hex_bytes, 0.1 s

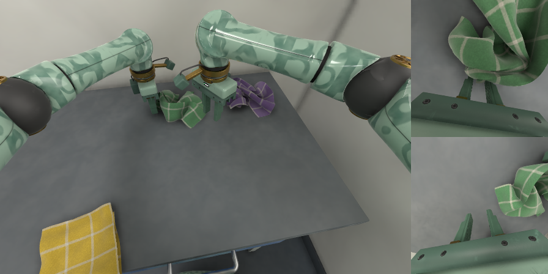R 18 374 380, -1 100 0, -69 -1 73, 33. L -181 444 478, -1 100 0, 35 0 -94, 26. Base. Head 0 52. Camera 1323, 0 79 61, 100 0 0

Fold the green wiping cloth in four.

800800800800800800B458008027F9800800800FFF800800800800800
